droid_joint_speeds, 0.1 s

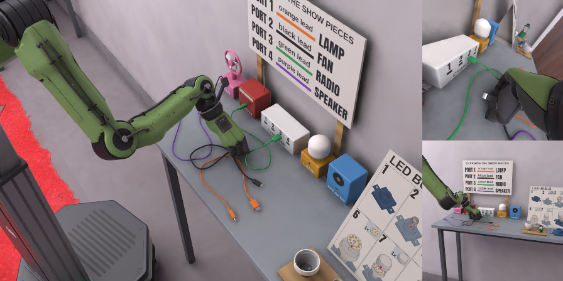R joints -4 37 92 -89 110, 386 -494 1, 18 -2 -98, -25 -97 -2, 7, tips 17 30 106, 18 62 108, 6 43 74, -10 40 66. Torso joints 818. Base. Camera -347 -1154 1127, 47 49 -74, 66 -75 -8

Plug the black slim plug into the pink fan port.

[0.00, 0.00, 0.00, 0.00, 0.00, 0.96, 0.000, 0.000, 0.000, 0.001, 0.010, 0.000, 0.000, 0.000, 0.000, 0.000, 0.000, 0.000, 0.000, 0.000, 0.000, 0.00]
